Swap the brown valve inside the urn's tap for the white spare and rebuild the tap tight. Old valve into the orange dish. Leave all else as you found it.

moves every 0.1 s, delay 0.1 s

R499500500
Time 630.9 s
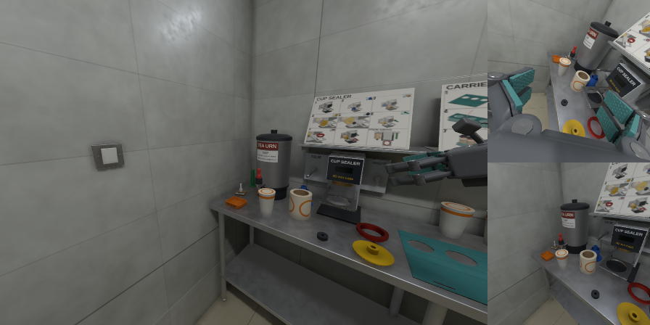C512 R598527350453539579585495553112e682566218

B504500500
B514500500
B527500500
B539500500
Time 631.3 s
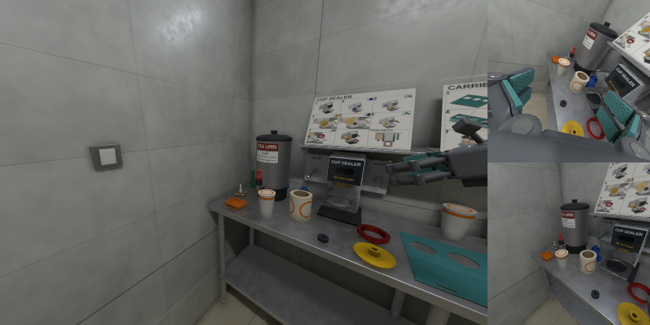C512 R598527350453539579585495553112e682566217

B549500499
B556500499
B561500500
B563500500
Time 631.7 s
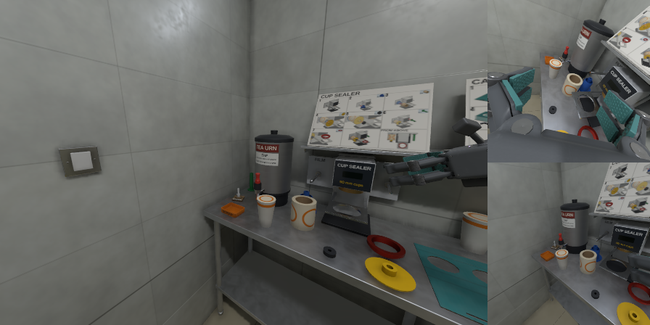C512 R598527350453539579585495553112e681566215

B562500500
B556500500
B547500500
R499498498 B537500500
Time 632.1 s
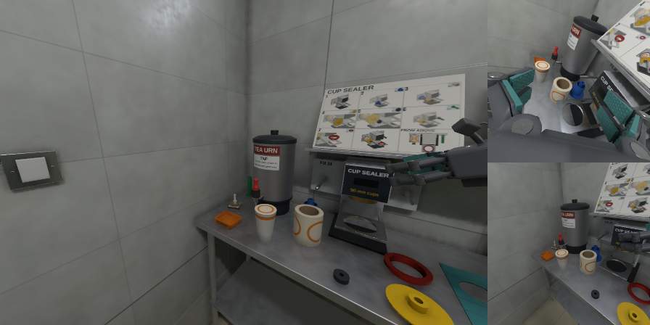C512 R598528350453539579585495553112e681566215

B525500500
B511500500
hold
hold
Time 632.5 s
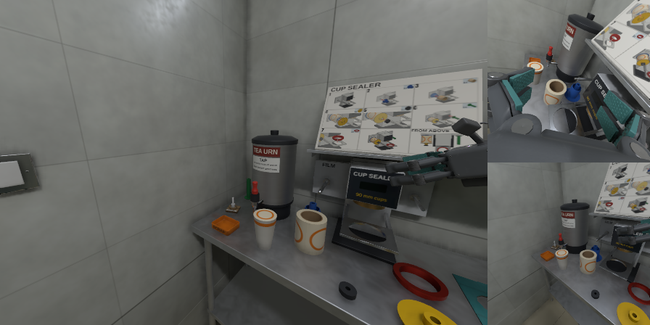C512 R598528350453539579585495553112e682566218

hold
hold
hold
hold
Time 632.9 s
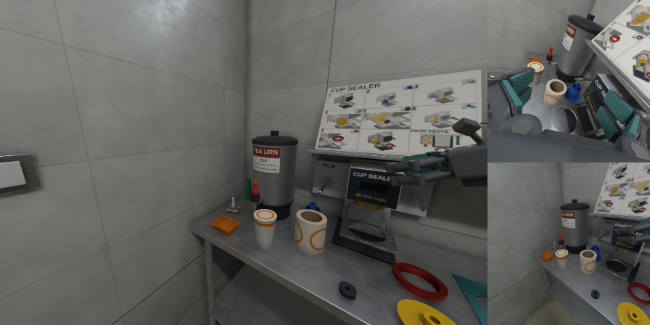C512 R598527350453539579585495553112e682566218

hold
hold
R490502507498500499460
R480505515495501499460
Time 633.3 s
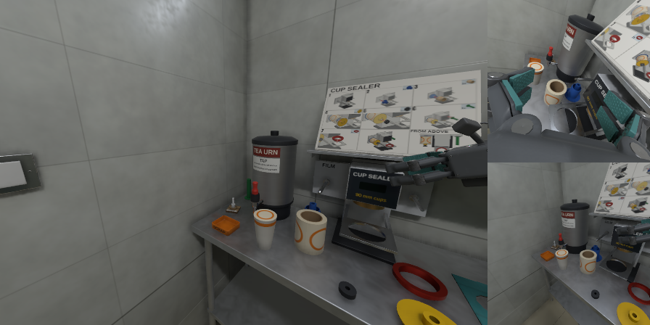C512 R597527350453539579585495553112e682566218

R469508524492501498460
R462509529490501497479
R458509532487502496500
R458511532486503496500
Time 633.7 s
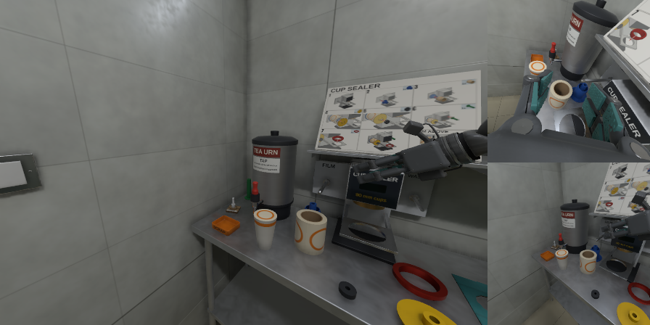C512 R584531361456551574585499552066e678551229

R458511532485503495500
R458510533485503495500
R458510533484504494500
R459511532483505494500
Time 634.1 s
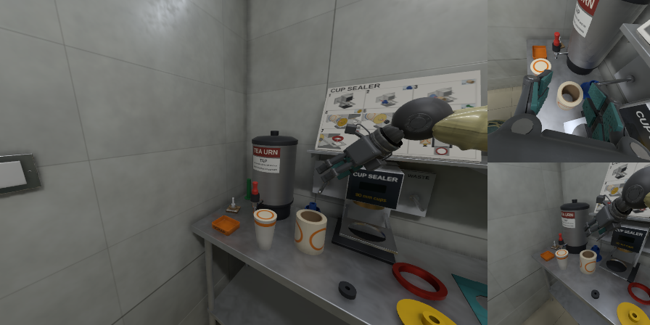C512 R566536375463570561588505548066e666528249

R459510531484505494500
R459510532484504494500
R459510532484504493500
R459511532484505493500
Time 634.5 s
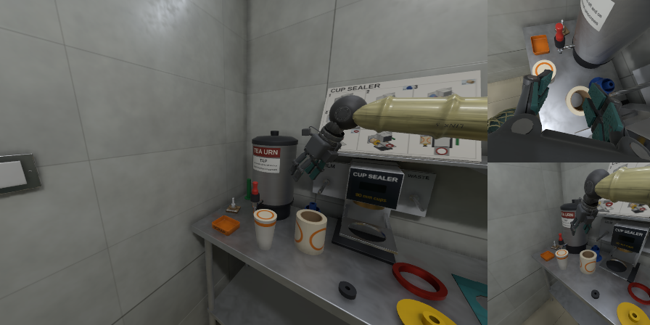C512 R549540389474586543591508540066e645510272

R458510532485506493500
R459510532485505493500
R459511532486505493500
R459510532487505493500
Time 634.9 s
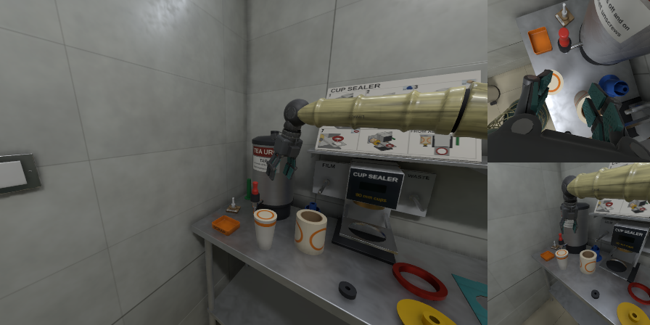C512 R531545403486596523595506532066e618501295

R459509531488504493500
R461510530490504494500
R467509526492503495500
R473506521494502496500
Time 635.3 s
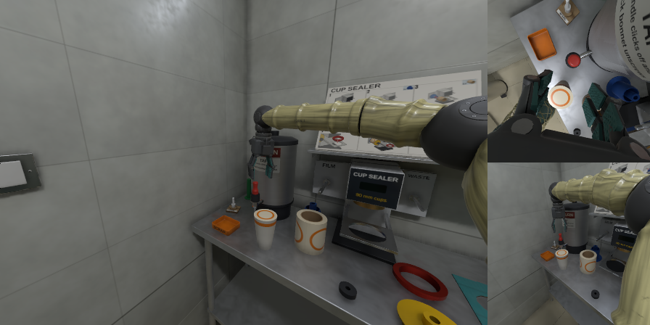C512 R514549416496600506597503525066e589503314

R480504515497502497500
R487503510498501498500
R494501505
R498501502
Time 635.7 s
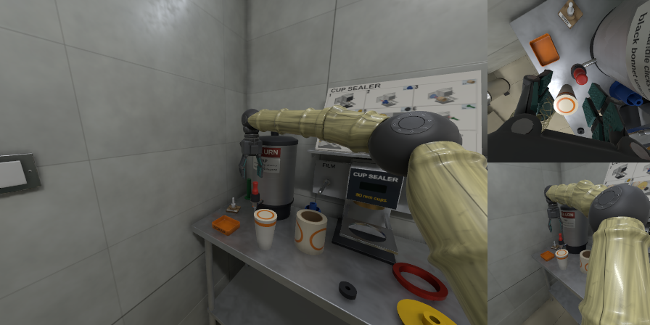C512 R506551422500600500597500523066e573508323

R500500501
hold
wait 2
R503505503500503500494
R507510506500506500500
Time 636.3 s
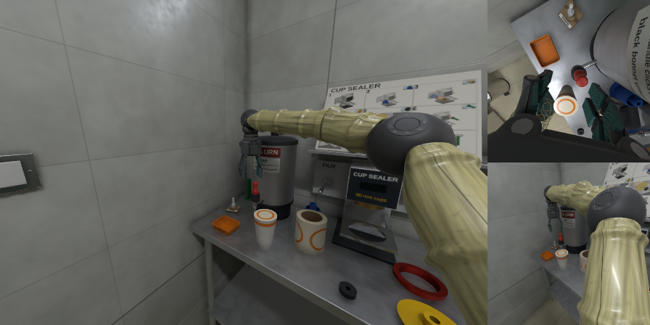C512 R506551423500600500597500523066e572509323

R510515509500509500500
R510516509500512500500
R508521507500514500500
R506527505500513500500
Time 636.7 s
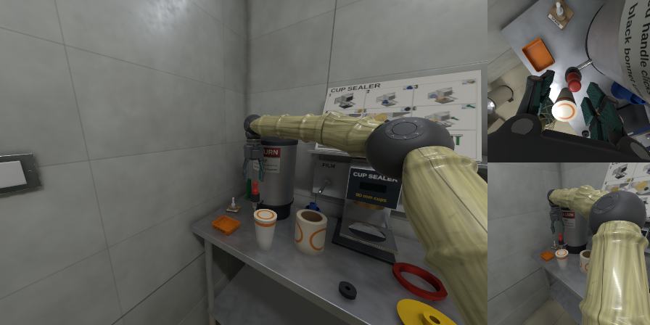C512 R510557426500600500600500510060e573511325

R503531503500508500500
R501532501
R499528499
R500523499
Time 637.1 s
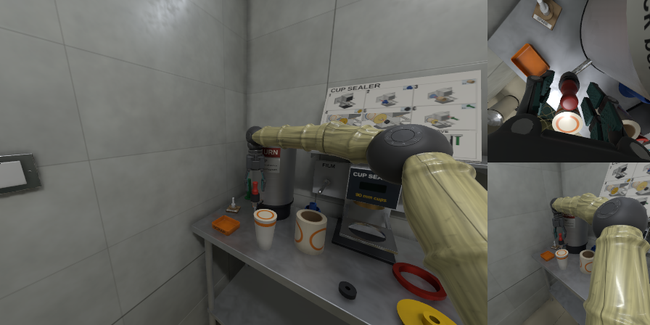C512 R511569428500600500600500497060e576514327

R500516500
R500512500
R500506500
R500502499
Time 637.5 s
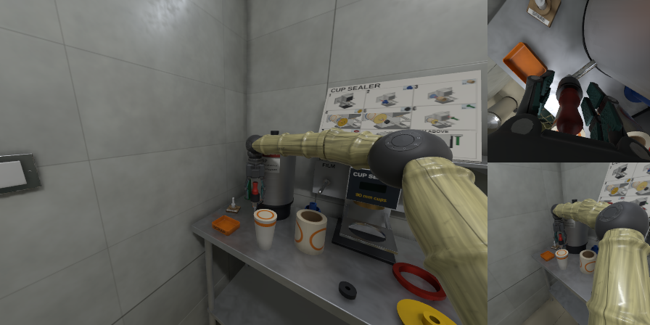C512 R511577428500600500600500497060e578516328

hold
R499500500
hold
hold
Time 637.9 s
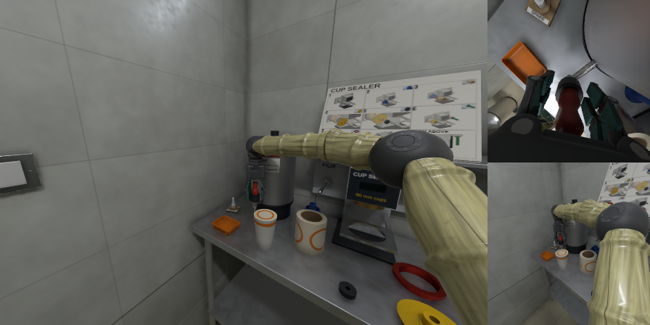C512 R511578428500600500600500497060e578516328

R500499499500500500460
hold
hold
hold
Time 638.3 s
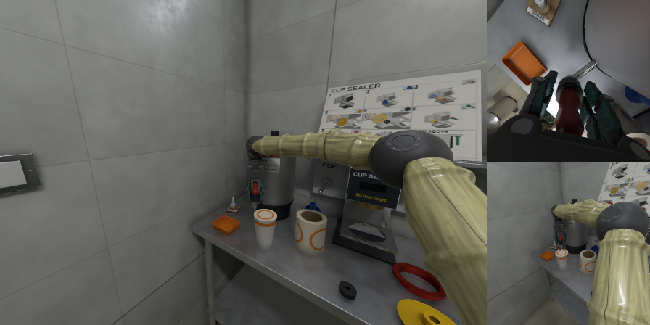C512 R512578428500600500600500497042e578516328

R499500500
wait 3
R499500500500499500500
R499500500500492500500
R498500500500482500500
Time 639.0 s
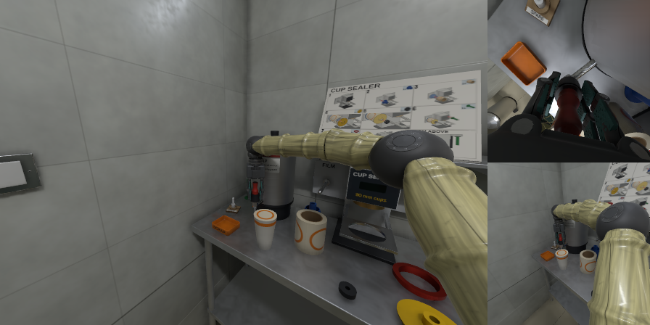C512 R512578428500600500600500497041e578516328

R498500500500466500500
R499500500500452500500
R499500500500445500500
R499500500500444500500e508513506
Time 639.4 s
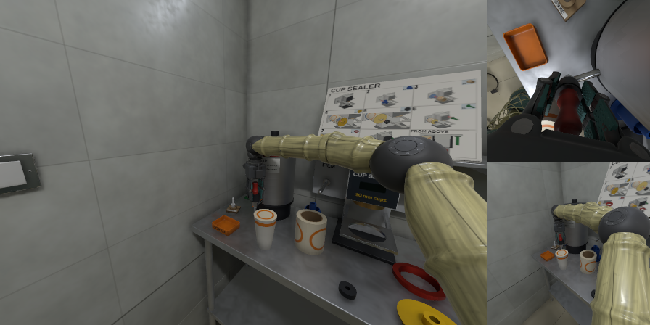C512 R512578428500600500591500541041e581520329

R499500500500444500500
R499500500500445501500
R499500501500445501500
R499500501500445500500
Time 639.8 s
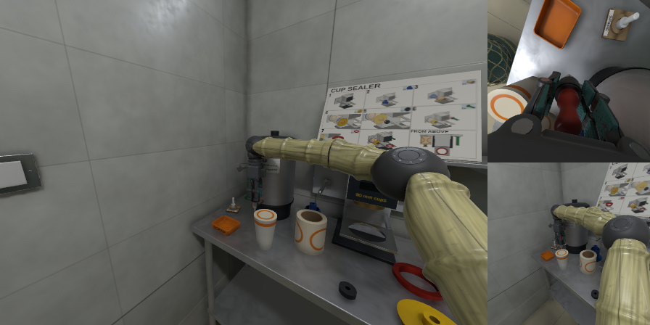C512 R511578427500600500532500595041e584526332

R500500501500445500500
R500500501499446501500
R500500502499447501500
R499500502500447500500
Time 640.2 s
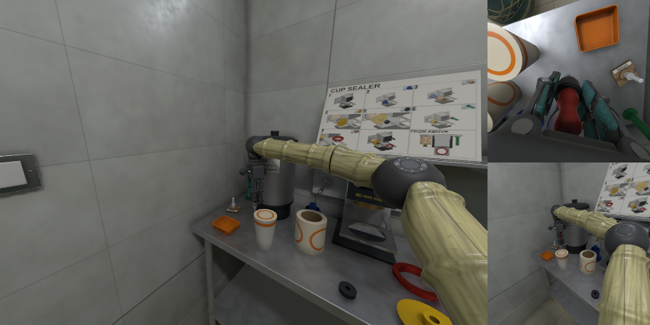C512 R511578427500600500453500588041e587532335

R499500502500448500500
R499500502500447500500e500508504
R499500502500447500500
R499500502500447500500
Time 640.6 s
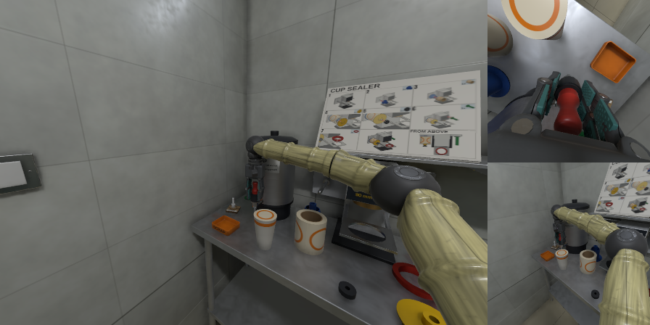C512 R511578427500600500405500530041e588536336

R499500502500448500500
R498500502500447500500
R498500502500459501500
R498500502501479501500
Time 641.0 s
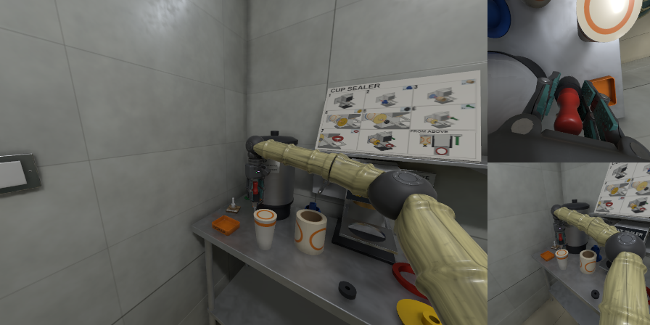C512 R512578427501600499411500455041e589540338

hold
hold
R499500500500500500500
hold
hold
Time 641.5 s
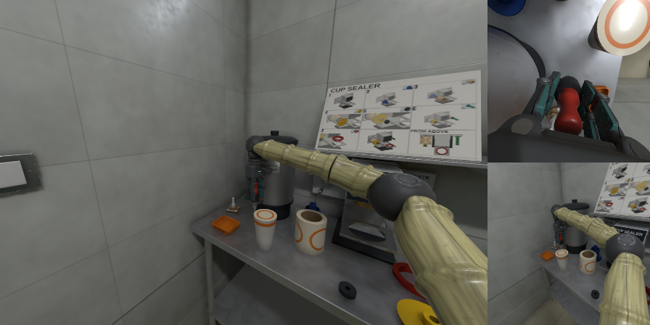C512 R512578427501600500420500440041e589541338

hold
R499500500
hold
hold
hold
R499500500500500500511
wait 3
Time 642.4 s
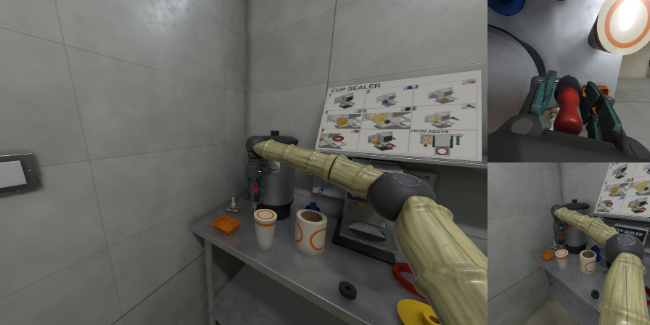C512 R512578427501600500420500440052e589541338

hold
R500500501501513501500
R499500502501534501500
R499500501500547500500
R499500500500550500500
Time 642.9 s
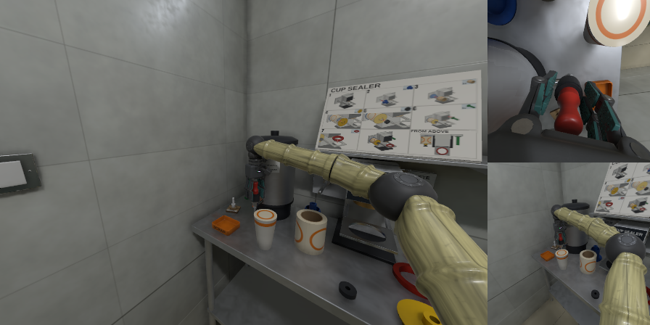C512 R512578428500600500409500460052e589540338

R499499500500551500500
R501499500500551500500
R500500500500551500500
R500500499500551499500
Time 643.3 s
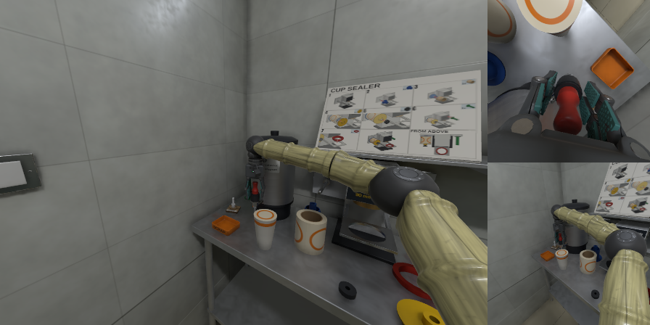C512 R512578428500600500406500534052e588536336

R500499499500551499500
R500499500500551500500
R500499500501551500500
R500500500501552500500
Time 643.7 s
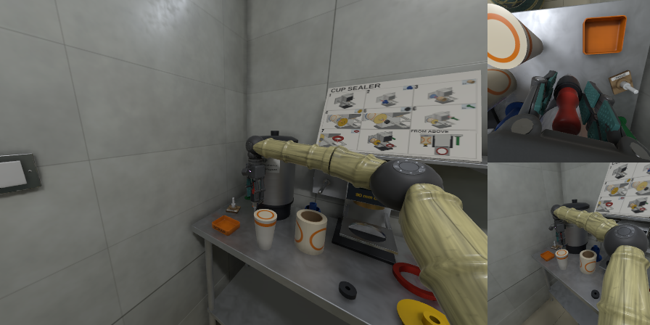C512 R512578428500600500455500589052e587532335

R500500499500551500500
R500500500500551500500e494486494
R501500500500551500500
R500499499500551500500
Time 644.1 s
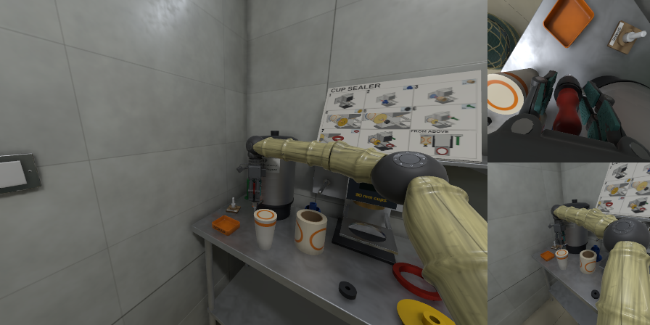C512 R512578428500600500530500595052e585526332

R500499499500551500500
R500499500501551500500
R500499500501551499500
R500500499500550500500
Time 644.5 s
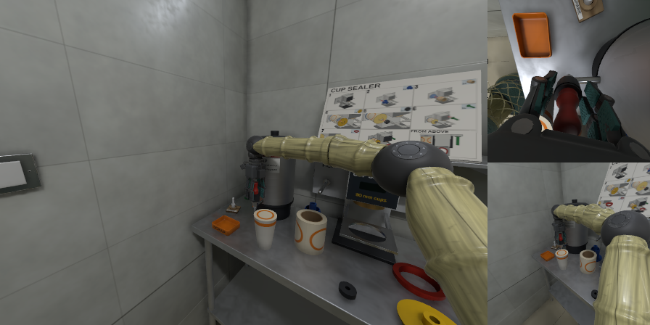C512 R512578427500600500588500548052e582521330

R500500500500538500500
R500500500500517500500
hold
R500499500500500500500
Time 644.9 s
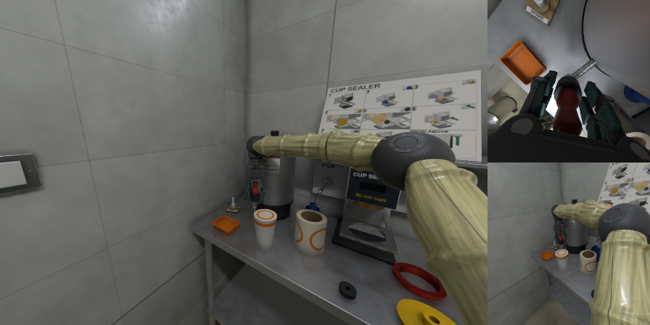C512 R512578427500600500600500497052e579517328

R500499500500500500482
hold
hold
hold
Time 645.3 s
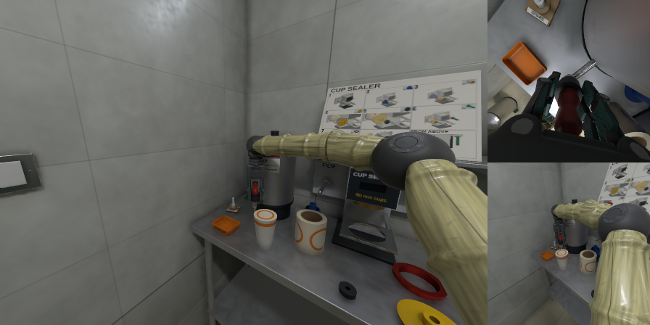C512 R512578427500600500600500497041e579517328

hold
R500500500500487500491e500501500
R500500499500466500500
R500500499500453500500
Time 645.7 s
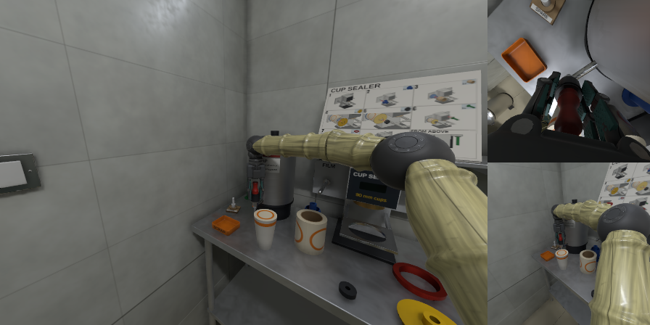C512 R512577427500600500599500512041e579517328

R501500500500449500500
R501500500500449500500
R501500500500449500500
R501500500500449500500
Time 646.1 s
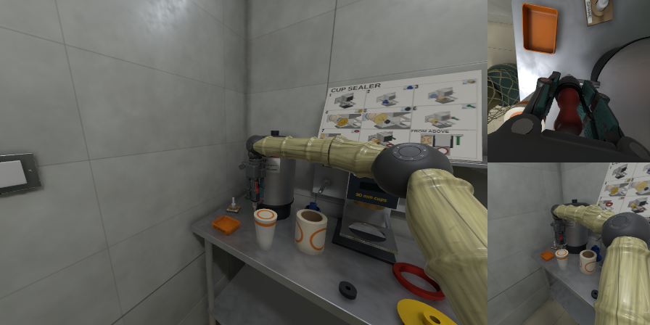C512 R512577427500600500564500577041e583523331

R501500500500449500500
R501500500500449500500
R501500500500449500500
R501500500499449500500
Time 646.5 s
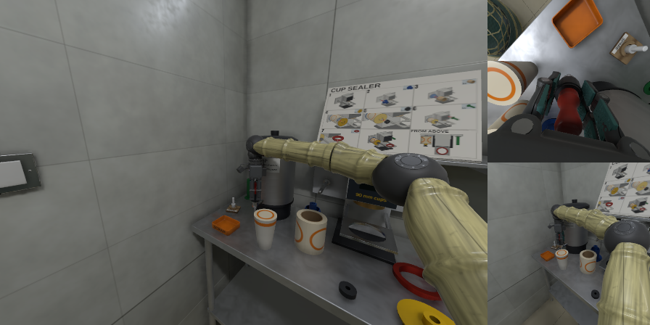C512 R512577427500600500494500600041e586528333

R501500500500449500500e503509504
R501500500500449500500
R501500501499449500500
R501500501499449500500
